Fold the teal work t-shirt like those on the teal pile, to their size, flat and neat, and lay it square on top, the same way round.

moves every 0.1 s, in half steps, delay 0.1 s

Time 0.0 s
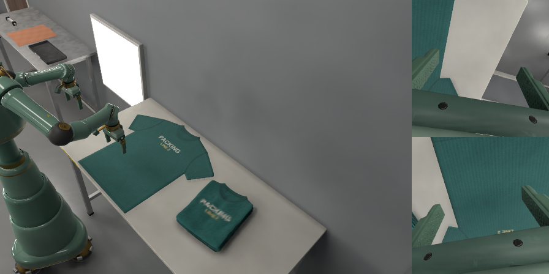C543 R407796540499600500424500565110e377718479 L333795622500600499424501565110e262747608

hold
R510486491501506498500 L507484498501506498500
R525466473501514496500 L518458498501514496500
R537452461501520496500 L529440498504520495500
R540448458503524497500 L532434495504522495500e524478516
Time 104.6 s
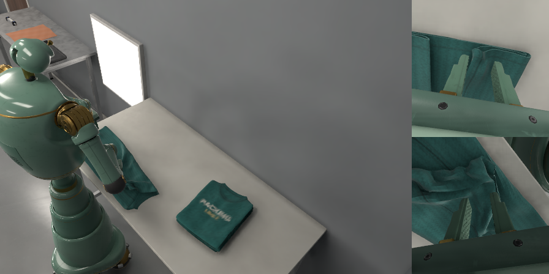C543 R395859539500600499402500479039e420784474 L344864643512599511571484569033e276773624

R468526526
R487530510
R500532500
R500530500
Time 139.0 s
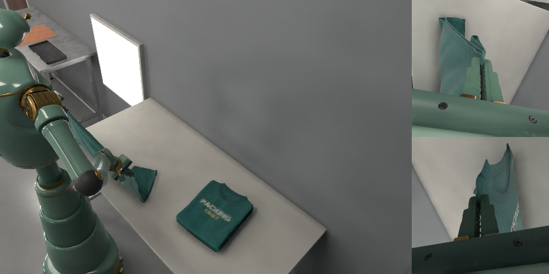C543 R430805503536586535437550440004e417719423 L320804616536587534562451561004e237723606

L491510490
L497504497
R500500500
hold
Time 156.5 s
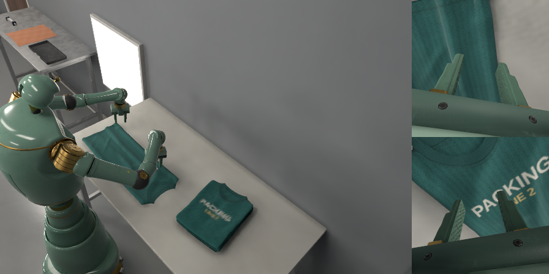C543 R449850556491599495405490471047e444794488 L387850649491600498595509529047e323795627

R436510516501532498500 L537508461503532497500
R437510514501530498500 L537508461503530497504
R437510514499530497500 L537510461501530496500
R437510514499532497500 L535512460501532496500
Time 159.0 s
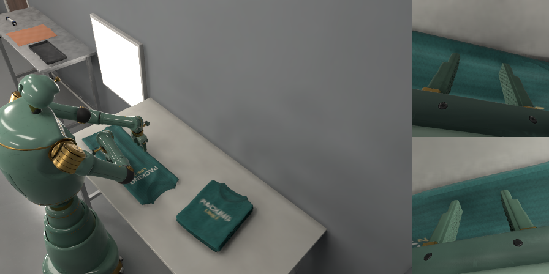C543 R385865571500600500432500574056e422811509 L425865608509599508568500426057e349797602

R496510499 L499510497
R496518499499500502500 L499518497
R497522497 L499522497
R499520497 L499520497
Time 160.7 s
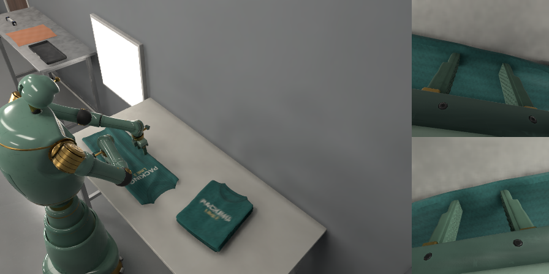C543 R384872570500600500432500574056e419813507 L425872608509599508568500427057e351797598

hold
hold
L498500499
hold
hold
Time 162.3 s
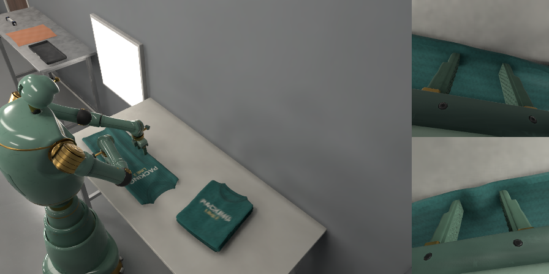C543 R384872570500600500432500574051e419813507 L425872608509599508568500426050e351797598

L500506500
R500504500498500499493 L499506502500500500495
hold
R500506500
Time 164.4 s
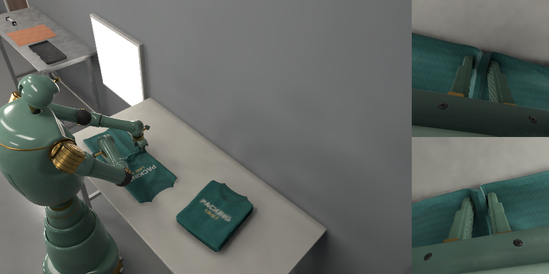C543 R384872570500600500432500573022e419813507 L425872608510599508568500427022e351797598

R500506500500500500494 L497506501499500502493
hold
L500506500500500500500
hold
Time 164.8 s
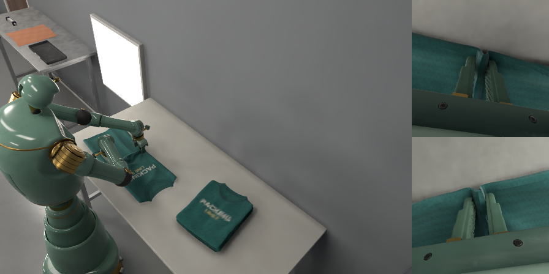C543 R384872570500600500432500573017e419813507 L425872608509599508568500426016e351797598

R500500500 L500500500
hold
hold
hold
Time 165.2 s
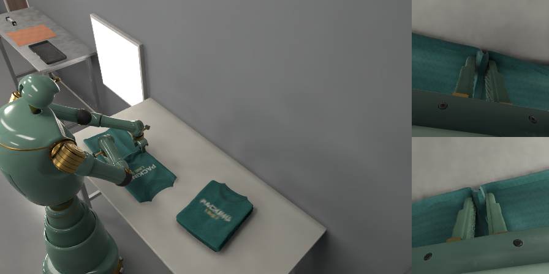C543 R384872570500600500432500573016e419813507 L425872608509599508568500426016e351797598

hold
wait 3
R500502500500500500495 L499502502500500500496
hold
L500502500500500500496
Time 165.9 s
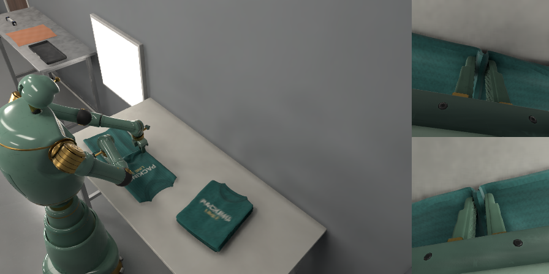C543 R384872570500600500432500573012e419813507 L425872608509599508568500426012e351797598

hold
R500502500500500500496 L500502500500500500496
hold
L500502500500500500495
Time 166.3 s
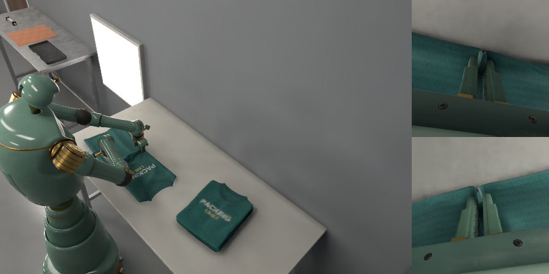C543 R384872570500600500432500573009e419813507 L425872608509599508568500426009e351797598

L500502500500500500495
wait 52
R500492500 L500492500
R501482498 L501482498
R501468496 L503468497
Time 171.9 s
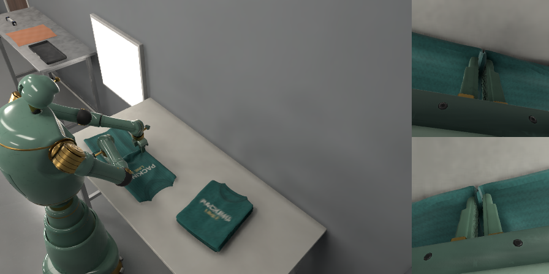C543 R384872570500600500432500573009e419813507 L425871608509599508568500426008e351797598

R500458494 L506458496
R503452493 L507452494
R505452491 L507452494
R505454491 L507452494
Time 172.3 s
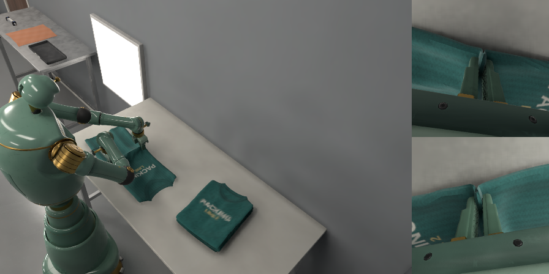C543 R384864569500600500432499573009e423811508 L426864607509599508568500426008e350796601

R505454491 L507452492
R505454491 L507452492
R508452490 L508452490
R508452490 L508452490
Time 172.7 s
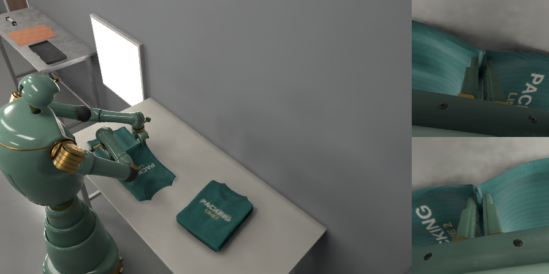C543 R386854568500600500432499573009e428806509 L428854606509599508568500426008e351794602

R509454488 L511454489
R510454487 L511454489
R510454487e522472500 L511454487
R510454487 L510454485
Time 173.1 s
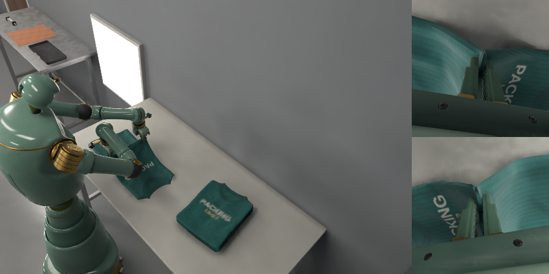C543 R388844565500600500432500573009e433799510 L430844604509599508568500426008e353791603

R511456487500500500500 L510454485
R511458487 L510456487
R511460487 L511458487
R511466489 L511466487
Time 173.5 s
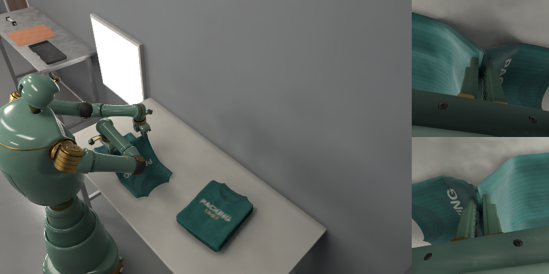C543 R390835563500600501432499573009e438793509 L432835601509599508568500426008e355787602

R506474490 L508476490
R502486494 L504486495
R501496498
hold
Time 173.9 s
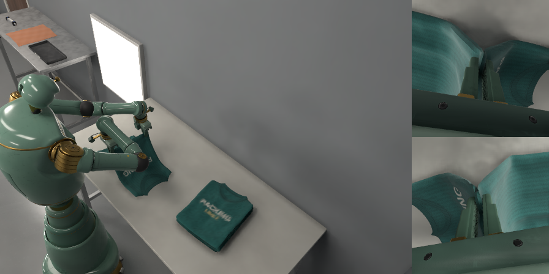C543 R392830561500600500432499573009e441788509 L434830599509599508568500426008e358784600

hold
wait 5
R498498499 L498498499
R498492499e506478502 L498490499
R500482500e513450505 L498482499e498482499
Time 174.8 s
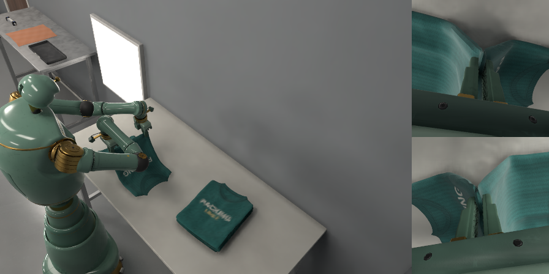C543 R392830561500600500432500573009e441788509 L434830599509599508568500426008e358784600

R500470500e514430503 L498470499e500470496
R498464499e510424502 L498464499e498460493
R498454499e506418502 L499454497e499452491
R498448499e506414502 L498448499e499450491
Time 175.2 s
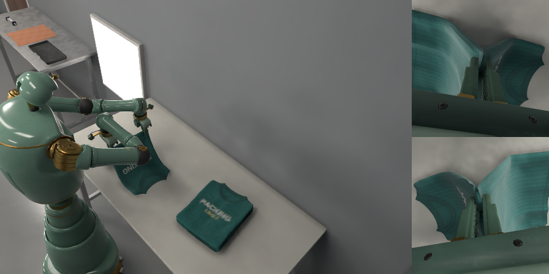C543 R392825561500600500432500573009e443775510 L434824599509599508568500426008e357778600

R498446499e504416501 L500446500e499450491
R500452500e502428501 L500452500e499452491
R500456500e501438498 L498458499e498456493
R500460500e499444497 L498460499e498458493
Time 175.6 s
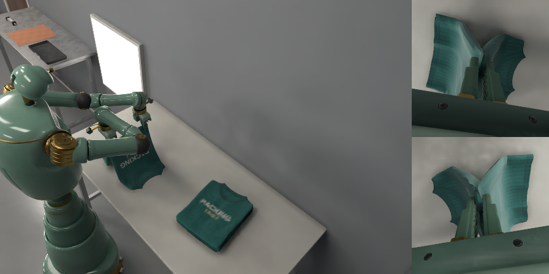C543 R392814561500600500432500573009e444758511 L434814599509599508568500426008e357768598

R498458499e499442497 L500458500e498456493
R498460499e498444499 L501460498e499456491
R498460499e498446499 L501460498e498456493
R500460500e499448497 L498460499e498458493
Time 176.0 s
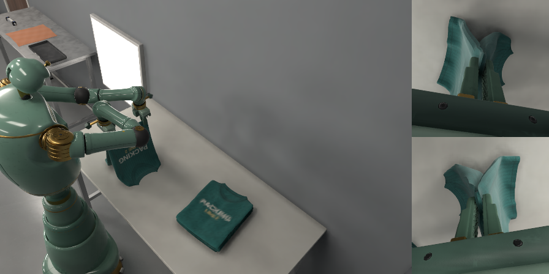C543 R392806561500600500432500573009e444746510 L434805599509599508568500426008e357759596

R498460499e499448497 L497460501e498458495
R498460499e498446499 L498460499e498456493
R498456499e498444499 L498458499e498454493
R500452500e498440499 L500454500e500452494
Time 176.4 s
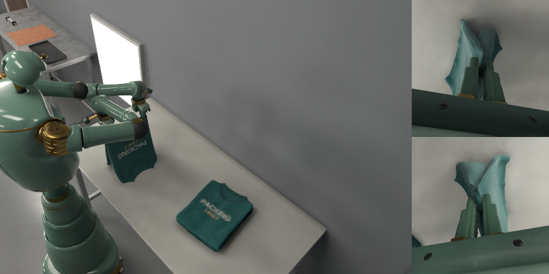C543 R392798561500600500432500574009e443735510 L434797599509599508568500426008e357750595

R500454500e498442499 L500454500e500454494
R498460499e498446499 L499458497e500456494
R498458499e498446499 L499458497e500456494
R500456500e498444499 L500456500e500456496
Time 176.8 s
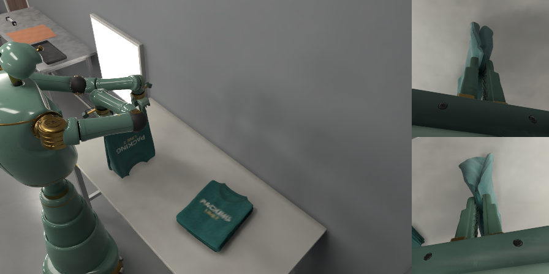C543 R392789561500600500432500573009e443724510 L434789599509599508568500426008e357740594

R501460498e500448500 L500458500e500458496
R498460499e500450500 L498460499e500460496
R498456499e497444501 L498458499e500458496
R500456500e499442502 L498456499e500456496
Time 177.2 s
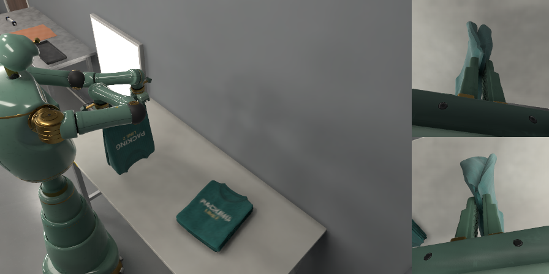C543 R392781561500600500432500573009e443713511 L434780599509599508568500426008e357732593

R500456500e499442502 L498456499e500456496
R498456499e499442502 L500456500e500456494
R498456499e499440502 L500458500e500456494
R498462499e499444504 L498462499e500458494
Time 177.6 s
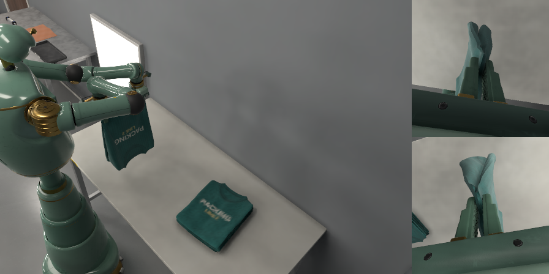C543 R392771561500600500432500574009e442700511 L434771599509599508568500426008e357722592

R500470500e499452504 L498470499e500464494
R498480499e499462504 L499480497e500478496
Re499474504 Le501492496
L500496500
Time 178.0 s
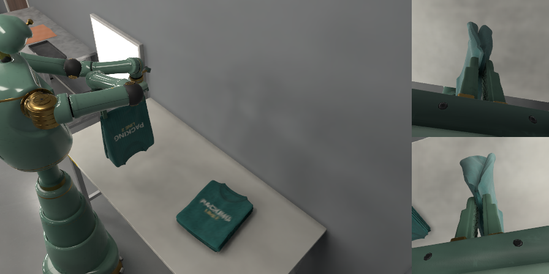C543 R392765561500600500432500574009e442690512 L434765599509599508568500426008e357715590

hold
R500496500
hold
hold
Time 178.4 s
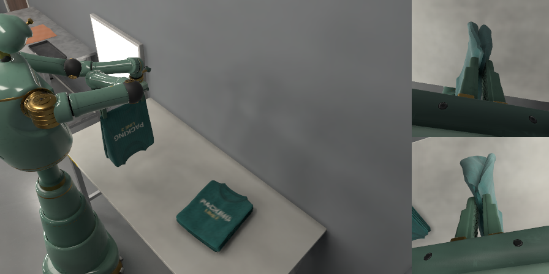C543 R392765561500600500432500574009e442689512 L434765599509599508568500426008e357715590

hold
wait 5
B500498500
B500494500
B501489499
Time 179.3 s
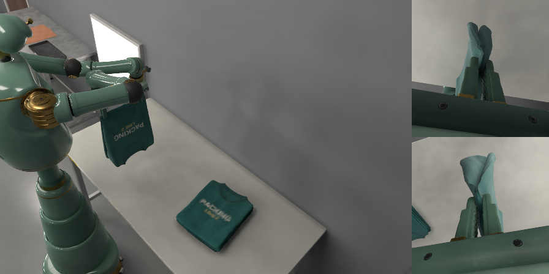C543 R392765561500600500432500574009e442689512 L434765599509599508568500426008e357715590

B502484499
B502478499
B502473499
B502468498
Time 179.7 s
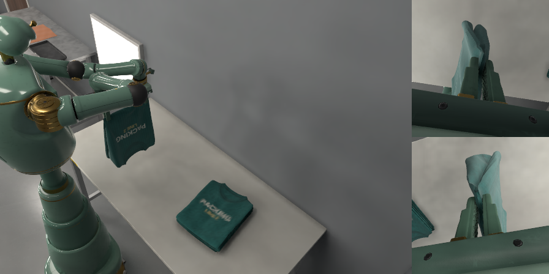C543 R398765556500600500432500574009e447689508 L440765594509599508567500426008e362715586

B503464498
B503459498
B503455498
B504452497
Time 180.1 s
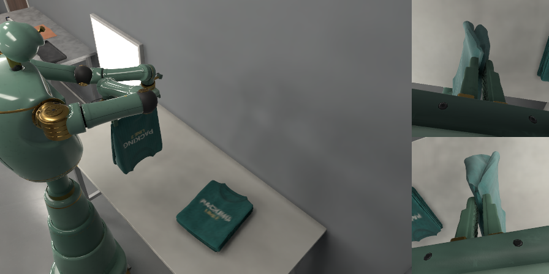C543 R410765545500600500433500574009e457689497 L452765583509599508567500426008e373715576

B504449497
B504446497
B504444497
B505443497
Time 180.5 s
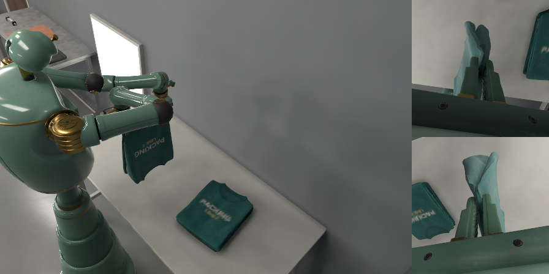C543 R426765530500600500433500575009e473689482 L469765567509599508566500425008e390715561

B505442497
B504441497
B504441497
B505442497
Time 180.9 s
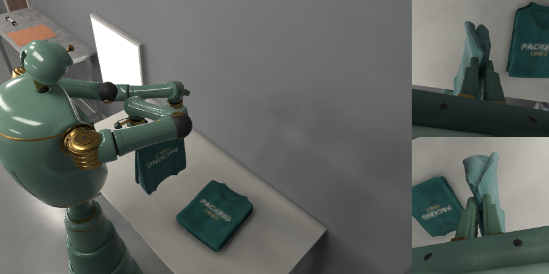C543 R445765513500600500434500575009e490689464 L488765550509599508566500425008e408715544

B505443496
B504444496
B504446497
B504450498
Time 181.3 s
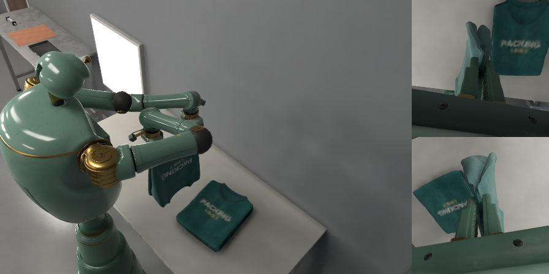C543 R462765496500600500435500576009e508689447 L506765532509599508565500424008e426715528

B503453498
B503456498
B503459498
B503464498
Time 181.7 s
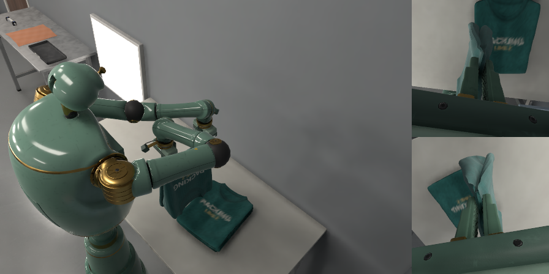C543 R476765482500600500435500576009e522689432 L520765518509599508564500424008e441715514

B503469498
B502473498
B501478499
B501484499
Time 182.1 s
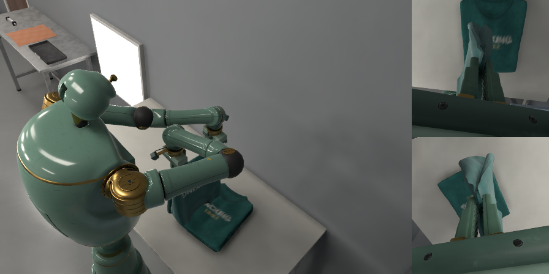C543 R486765472500600500436500577009e532689422 L530765509509599508564500423008e451715504

B501490499
hold
hold
hold
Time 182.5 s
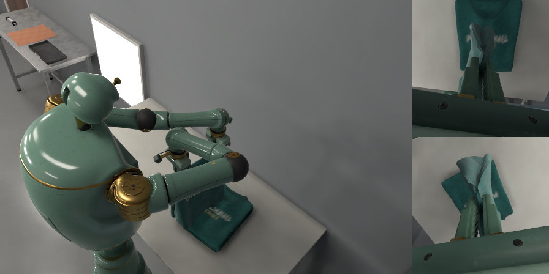C543 R488765470500600500436500577009e535689418 L532765506509599508564500423008e455715500

hold
hold
hold
hold
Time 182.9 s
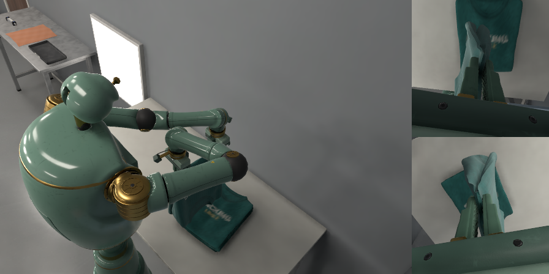C543 R488765470500600500436500577009e535689419 L532765506509599508564500423008e454715501

hold
hold
hold
hold
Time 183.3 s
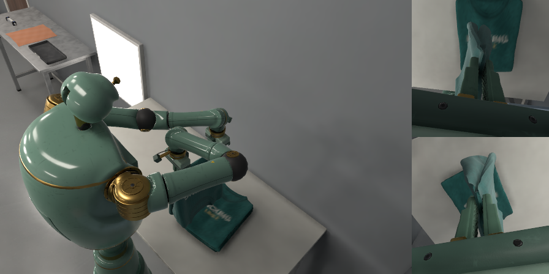C543 R488765470500600500436500577009e535689419 L532765506509599508564500423008e454715501

hold
hold
hold
hold
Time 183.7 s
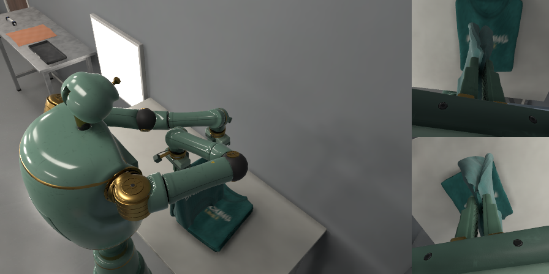C543 R488765470500600500436500577009e535689419 L532765506509599508564500423008e454715501

hold
hold
hold
hold
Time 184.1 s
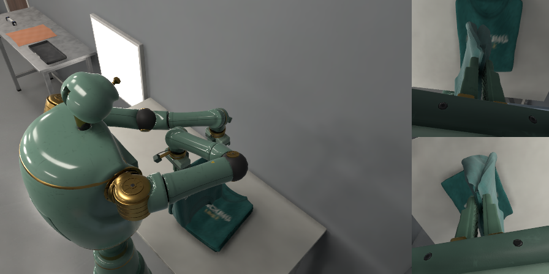C543 R488765470500600500436500577009e535689419 L532765506509599508564500423008e454715501

hold
hold
hold
hold
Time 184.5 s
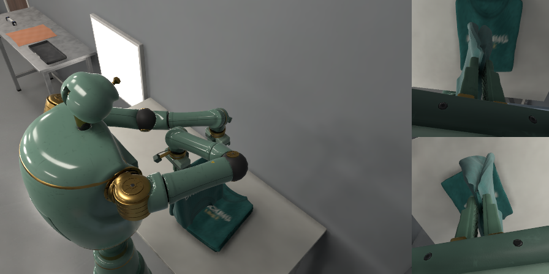C543 R488765470500600500436500577009e535689419 L532765506509599508564500423008e454715501

hold
hold
hold
hold
hold
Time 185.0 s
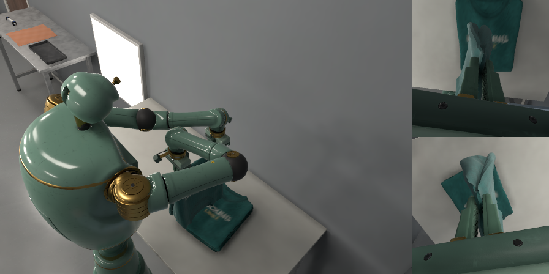C543 R488765470500600500436500577009e535689419 L532765506509599508564500423008e454715501

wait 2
R500500500
R503500499501498498500 L499498502501498498500
R505500498501496498500 L500496506501496498500
R510500497500494496500 L501496509499494497500
R511502498500490496500 L500494511500490496500
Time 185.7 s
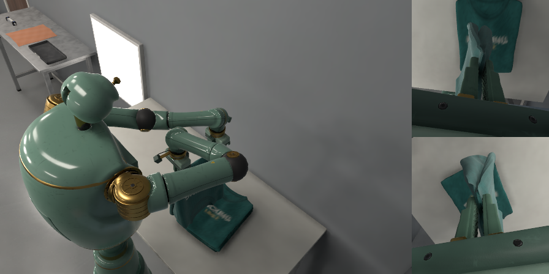C543 R489765470500600500435500576009e535689418 L532765507510599508565500424008e454715501

R516502498500488494500 L501494513500488494500
R520502497500486494500 L501492515501488492500
R523502496499484491500 L500492517501486492500
R527502496499484491500 L500492522499482491500
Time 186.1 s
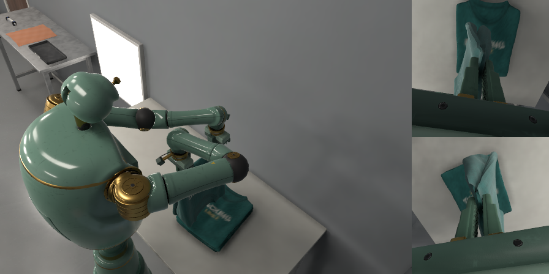C543 R492766469504600501429503570009e536689417 L532763509513599509571497429008e453716503

R531502497500482489500 L501490524499480491500
R535504499501478487500 L501490526500478489500
R537504497501476487500 L499490523501476487500
R541502499501476487500 L499488525501474487500
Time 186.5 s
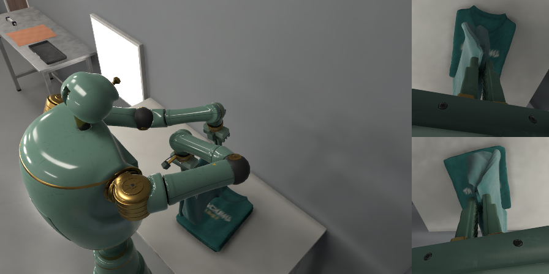C543 R499767469511599501420508560008e536689415 L533762514519598511579492439008e451718506

R545502500499474487500 L496488526501472487500
R549502502499472485500 L495490528501472486500
R552502503499472485500 L495490528499470485500
R554502504500470483500 L496490526499470485500
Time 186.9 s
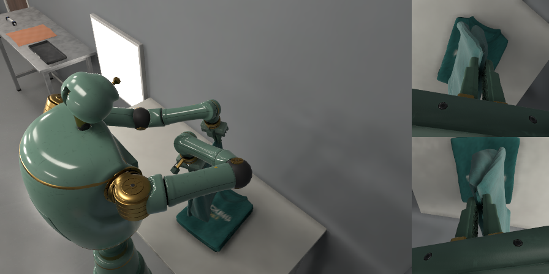C543 R508767469520598504412516544008e538690412 L532760520525595516588484455007e447722510

R556500505500470483500 L494490526499468485500
R558498505500468483500 L493492523502468484500
R560498511500468483500 L493492523502466484500
R561498513500468483500 L492492520500466483500
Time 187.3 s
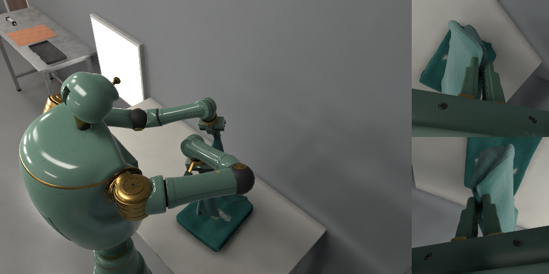C543 R520768470529595510406526524008e539691407 L531758525532592522593474476007e444725512

R563496516500468483500 L491494522500466483500
R562494518500466483500 L490496520500466483500
R561492520501466481500 L492496516500466483500
R561492520501466481500 L491496512500466483500
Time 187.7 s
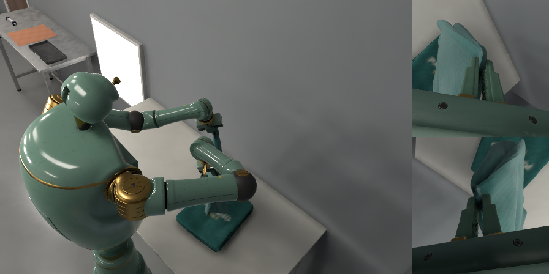C543 R533767474537591518407537501008e541692402 L530757530536588530593462498007e441729513

R560490523500468483500 L492498510500466483500
R561490526500468483500 L492500510500468483500
R556488526502468484500 L495500509502468484500
R554488527502470484500 L493502506501468486500
